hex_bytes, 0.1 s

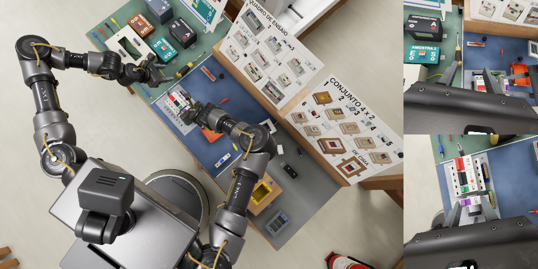R -70 1231 377, -33 87 37, 75 0 66, 44. L -156 1125 519, 61 71 36, 52 0 -86, 58. Base. Camera 2184, 0 98 21, 100 0 0

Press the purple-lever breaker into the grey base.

812802830800800800B0580080080080080080079D800800800
